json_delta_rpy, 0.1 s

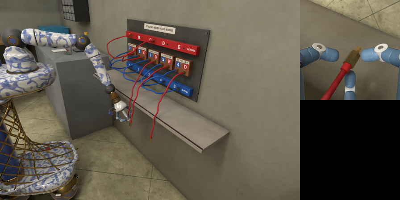R 557 -329 615, 30 -42 -85, 33 89 -32, 37, tips 0 -26 133, 23 13 133, -23 13 133. Base. Camera 14 -1224 1314, 56 69 -46, 79 -61 4

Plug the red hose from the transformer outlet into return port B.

{"arm": {"position": {"x": 0.0, "y": -0.6, "z": 0.3}, "rotation": {"roll": 0.0, "pitch": -0.2, "yaw": -0.3}, "grip": 0.22, "thumb": {"thumb_x": 0.0, "thumb_y": 3.1, "thumb_z": 0.6}, "index": {"index_x": -2.0, "index_y": -1.4, "index_z": 0.0}, "middle": {"middle_x": 2.1, "middle_y": -1.5, "middle_z": 0.0}}}
